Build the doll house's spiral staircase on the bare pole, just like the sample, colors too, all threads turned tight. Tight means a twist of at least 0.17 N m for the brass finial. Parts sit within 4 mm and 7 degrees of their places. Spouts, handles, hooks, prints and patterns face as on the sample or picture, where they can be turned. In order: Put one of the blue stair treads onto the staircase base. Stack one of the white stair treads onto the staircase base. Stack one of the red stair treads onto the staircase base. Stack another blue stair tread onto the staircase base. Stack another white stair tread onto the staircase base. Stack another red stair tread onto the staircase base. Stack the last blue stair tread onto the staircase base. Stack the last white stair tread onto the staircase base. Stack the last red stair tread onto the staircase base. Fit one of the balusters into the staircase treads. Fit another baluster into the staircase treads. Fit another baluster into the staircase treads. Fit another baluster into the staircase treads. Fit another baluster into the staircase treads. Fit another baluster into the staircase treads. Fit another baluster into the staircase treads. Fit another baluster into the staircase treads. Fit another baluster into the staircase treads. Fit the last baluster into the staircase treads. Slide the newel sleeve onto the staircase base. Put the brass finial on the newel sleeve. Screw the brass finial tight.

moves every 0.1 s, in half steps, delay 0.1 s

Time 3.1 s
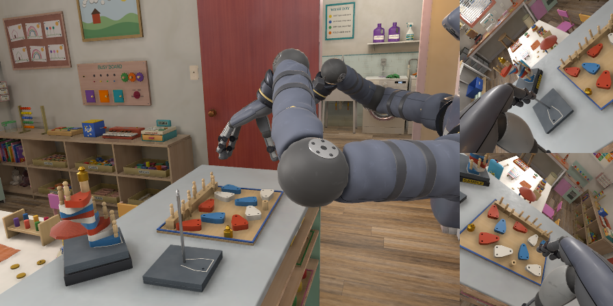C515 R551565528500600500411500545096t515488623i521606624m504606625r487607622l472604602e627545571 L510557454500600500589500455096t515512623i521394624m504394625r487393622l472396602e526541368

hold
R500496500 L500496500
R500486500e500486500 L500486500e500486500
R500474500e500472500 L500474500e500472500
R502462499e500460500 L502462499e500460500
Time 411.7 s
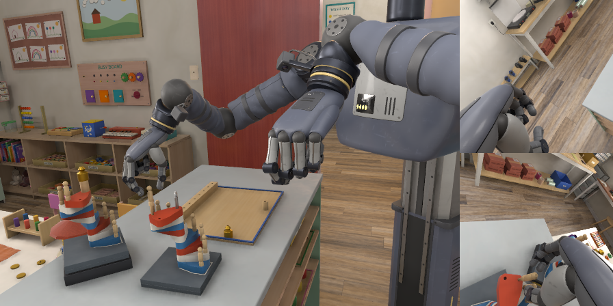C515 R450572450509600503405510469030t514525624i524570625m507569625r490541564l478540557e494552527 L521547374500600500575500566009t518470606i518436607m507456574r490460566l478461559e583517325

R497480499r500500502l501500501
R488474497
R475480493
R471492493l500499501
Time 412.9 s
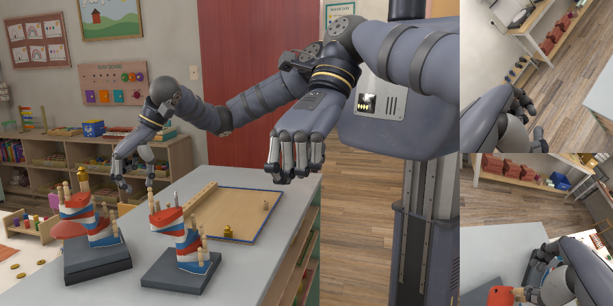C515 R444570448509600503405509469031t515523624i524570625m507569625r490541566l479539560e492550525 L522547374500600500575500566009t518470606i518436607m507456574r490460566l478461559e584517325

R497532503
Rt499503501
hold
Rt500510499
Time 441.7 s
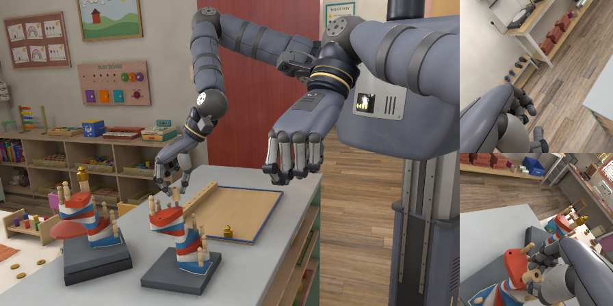C515 R464577457501600502400501494013t515533624i523561625m506562625r490543556l478542551e487480522 L521547374500600500575500566009t518470606i518436607m507456574r490460566l478461559e584517325

hold
hold
R500510500
R500522500
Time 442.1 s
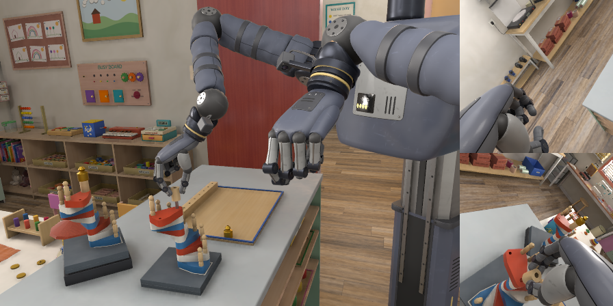C515 R464578457501600501400501494013t515533624i523561625m506562625r490543556l478542551e487480522 L521547374500600500575500566009t518470606i518436607m507456574r490460566l478461559e584517325

R500526500
R500522500t500507498m500496499
R500516500t500502500i500499500m500499500
R500510500t500499500i500501500m500501500
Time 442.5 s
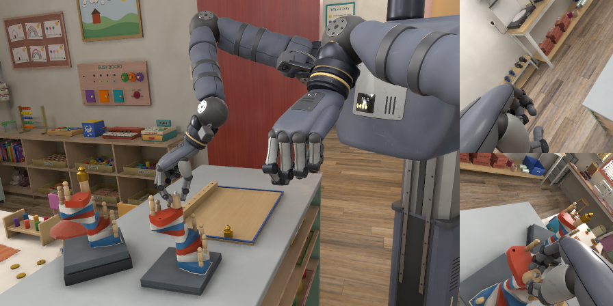C515 R464582457501600502400501494014t515533624i523561625m506562625r490543556l478542551e486483520 L521547374500600500575500566009t518470606i518436607m507456574r490460566l478461559e584517325

Rt500498500i500502500m500502500
Rt500497500i500504500m500504500
Rt500496500i500505500m500505500
Rt500493500i500507500m500506500r500498504l501498502
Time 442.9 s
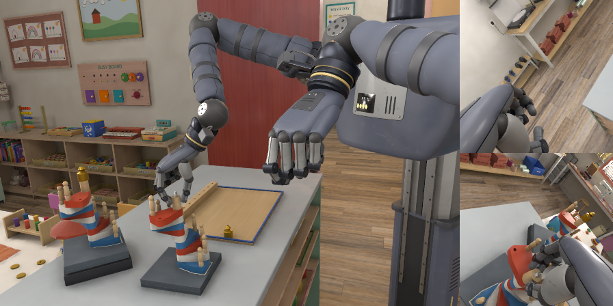C515 R464583457501600502400501494021t514529625i524565625m506566625r490543556l478542551e485483520 L521547374500600500575500566009t518470606i518436607m507456574r490460566l478461559e584517325

Ri500504501r500499503l500499503
Rr500498507l501498506
R501498502l500499504
R501488502t501499500r500500504
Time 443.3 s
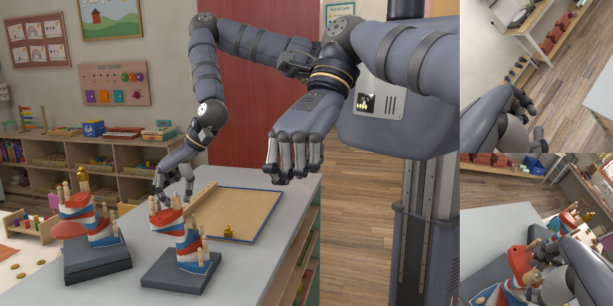C515 R464583457501600501400501494031t514524624i524570626m506570625r490541561l478540556e485483520 L521547374500600500575500566009t518470606i518436607m507456574r490460566l478461559e584517325

R500476500r500500502l500500502
R500452500i500501500r500500502
R500430500l501500502
R500414500r500500502
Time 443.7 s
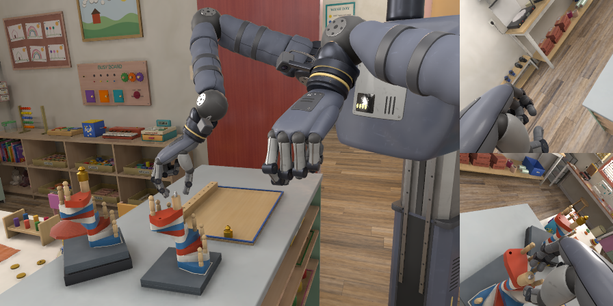C515 R464576457501600501400501494031t515524624i524570626m506570625r490540565l478539558e487480522 L521547374500600500575500566009t518470606i518436607m507456574r490460566l478461559e584517325

R502408499
R502412499
R500422500
R498444501
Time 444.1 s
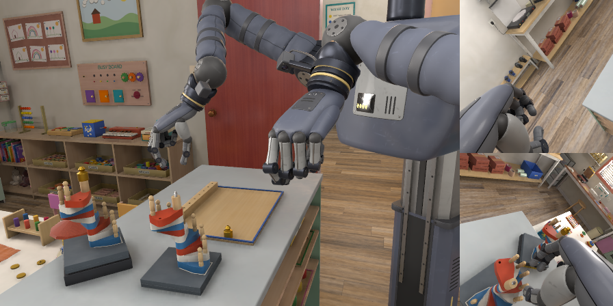C515 R464557457501600501400501494032t515523624i524570626m506570625r490540566l479539559e495471529 L521547374500600500575500566009t518470606i518436607m507456574r490460566l478461559e584517325

R500464500
R500484500
hold
hold
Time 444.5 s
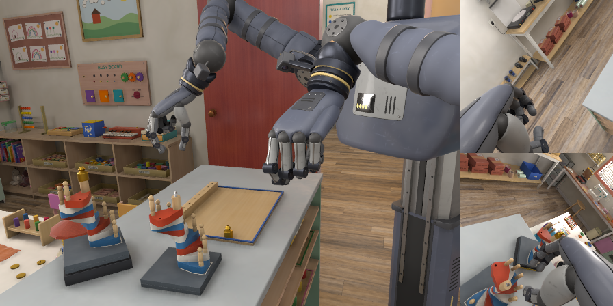C515 R464550457501600501400501494032t515523624i524570626m506570625r490540566l479539559e498468531 L521547374500600500575500566009t518470606i518436607m507456574r490460566l478461559e584517325

hold
Re497508503
R503500501502498499500
R504500505503494497500e499512513
R508500509501492493500
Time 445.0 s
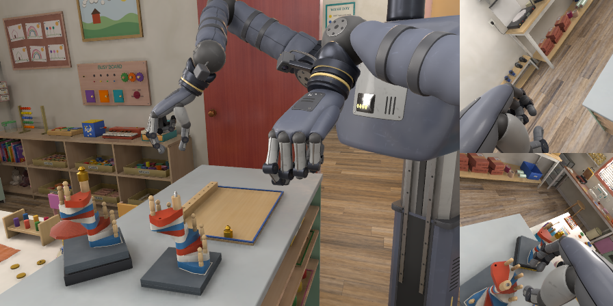C515 R464550457501600502400502494032t515523624i524570626m506570625r490540566l479539559e498469532 L521547374500600500575500566009t518470606i518436607m507456574r490460566l478461559e584517325

R513502514502488490500e502528530
R516502517506484489500e500538537
R518502521505478487500e503546544
R521500524505474485500e508550549
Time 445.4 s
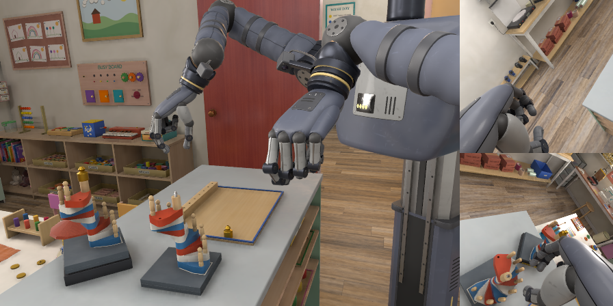C515 R467551460509599506402509483032t515523624i524570626m506570625r490540566l479539559e498477540 L521547374500600500575500566009t518470606i518436607m507456574r490460566l478461559e584517325

R525498528505472485500e511556552
R527498534505468485500e516562554
R526498537502464484500e523566553
R528498540500460485500e529576557
